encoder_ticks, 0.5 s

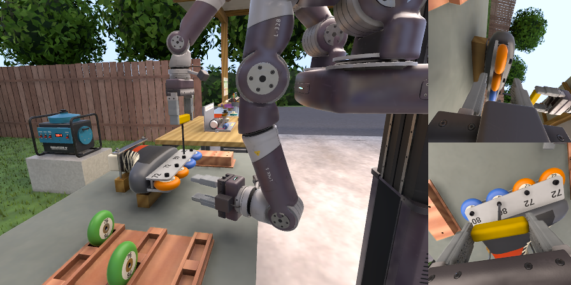R joints -18 36 27 77 1 40 25, 492 -49 242, 0 1 -100, 14 99 1, 84. L joints 4 76 84 40 -24 -107 82, 394 125 90, 95 -32 0, 0 0 100, 42. Torso joints 878. Base. Camera 226 653 353, 22 -94 -25, -98 -22 -2
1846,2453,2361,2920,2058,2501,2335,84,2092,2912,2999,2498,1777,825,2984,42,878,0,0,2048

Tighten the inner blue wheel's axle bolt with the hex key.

1845,2472,2365,2910,2052,2488,2401,74,2091,2912,2998,2498,1777,827,2984,42,877,0,0,2048
